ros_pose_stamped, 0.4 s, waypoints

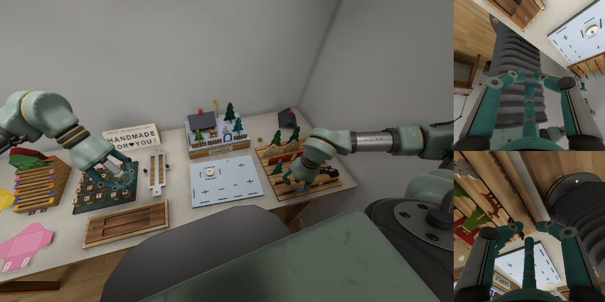R 288 -375 80, 0 0 -100, -42 91 0, 26, tips 0 -20 147, 18 10 147, -18 10 147. L 399 157 244, -43 -36 -83, 86 -44 -25, 14, tips 0 15 147, 13 -7 146, -13 -7 147. Base. Head -20 52. Camera 96 -27 671, 58 -21 -79, -34 -94 0
right_pose: {position: {x: 0.2881, y: -0.3753, z: 0.0799}, orientation: {x: 0.213, y: -0.977, z: 0.000, w: 0.001}}
right_gripper: {position: 0.0255}
right_thumb: {thumb_x: 0.0000, thumb_y: -0.0205, thumb_z: 0.1469}
right_index: {index_x: 0.0181, index_y: 0.0104, index_z: 0.1468}
right_middle: {middle_x: -0.0183, middle_y: 0.0101, middle_z: 0.1468}
left_pose: {position: {x: 0.3985, y: 0.1571, z: 0.2439}, orientation: {x: 0.798, y: 0.527, z: -0.290, w: 0.033}}
left_gripper: {position: 0.0144}
left_thumb: {thumb_x: 0.0000, thumb_y: 0.0154, thumb_z: 0.1465}
left_index: {index_x: 0.0132, index_y: -0.0074, index_z: 0.1465}
left_middle: {middle_x: -0.0130, middle_y: -0.0073, middle_z: 0.1466}
base: {forward: 0.0000, left: 0.0000, turn_left: 0.000}
head: {pan: -0.349, tilt: 0.907}

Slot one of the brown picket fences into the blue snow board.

right_pose: {position: {x: 0.2882, y: -0.3752, z: 0.0729}, orientation: {x: 0.213, y: -0.977, z: 0.000, w: 0.000}}
right_gripper: {position: 0.0254}
right_thumb: {thumb_x: 0.0000, thumb_y: -0.0204, thumb_z: 0.1469}
right_index: {index_x: 0.0182, index_y: 0.0105, index_z: 0.1467}
right_middle: {middle_x: -0.0182, middle_y: 0.0100, middle_z: 0.1469}
left_pose: {position: {x: 0.3984, y: 0.1578, z: 0.2438}, orientation: {x: 0.800, y: 0.525, z: -0.288, w: 0.031}}
left_thumb: {thumb_x: 0.0000, thumb_y: 0.0160, thumb_z: 0.1462}
left_index: {index_x: 0.0135, index_y: -0.0075, index_z: 0.1467}
left_middle: {middle_x: -0.0132, middle_y: -0.0075, middle_z: 0.1468}
base: {forward: 0.0001, left: 0.0002, turn_left: -0.001}
head: {pan: -0.339, tilt: 0.910}
